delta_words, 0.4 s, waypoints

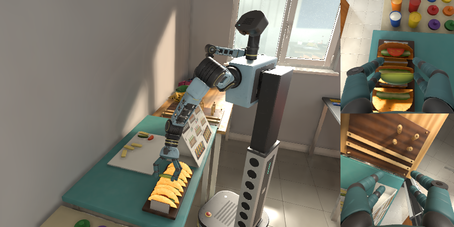R 289 481 1675, 0 100 0, 100 0 8, 53, tips 19 -35 131, 19 35 131, -19 35 131, -19 -35 131. L -12 676 805, -16 84 -51, -96 0 29, 57, tips 19 39 131, 19 -34 131, -19 -43 131, -19 44 131. Base. Camera 1629, 0 42 91, 100 -1 0

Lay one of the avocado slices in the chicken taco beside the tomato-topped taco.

R left 1 open 1t500500500i500500500m500500500r500500500 L right 5 down 1 near 8 tipnear 1 cw 3 close 1t500500500i500500500m500505500r500495500 B500500500
